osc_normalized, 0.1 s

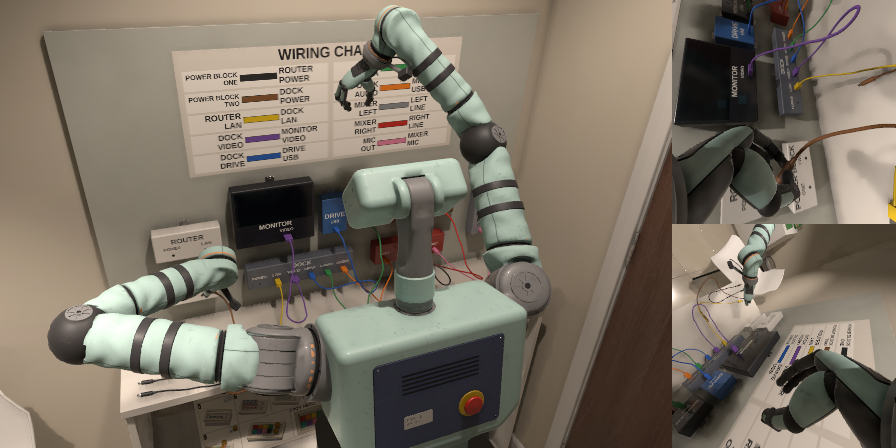R 525 -80 620, 45 -30 -84, 28 94 -19, 31, tips 13 17 105, 17 61 105, 4 61 105. L 488 302 214, 37 47 -80, -79 61 0, 0, tips 15 -30 90, 16 -47 91, 5 -38 53. Base. Camera -511 346 921, 82 -30 -48, -34 -94 1

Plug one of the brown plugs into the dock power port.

[0.000, 0.000, 0.000, 0.000, 0.000, 0.000, 0.24, 0.000, 0.000, 0.000, 0.000, 0.000, 0.000, 0.000, 0.000, 0.000, 0.028, 0.031, 0.124, 0.028, -0.021, 0.000, 1.00, 0.003, -0.013, -0.006, 0.003, 0.007, -0.007, 0.000, 0.000, 0.000, 0.000, 0.000, 0.000]
